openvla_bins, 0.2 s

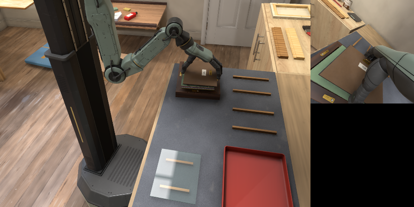R 214 -143 1251, 5 76 64, 99 5 -14, 115, tips 21 -26 140, 27 136 143, 5 135 145, -16 134 141. Base. Camera 831, -4 -74 -67

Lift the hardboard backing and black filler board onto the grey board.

128 128 128 128 128 128 255 128 128 128 129 127 128 128 128 128 129 128 127 128 128 128
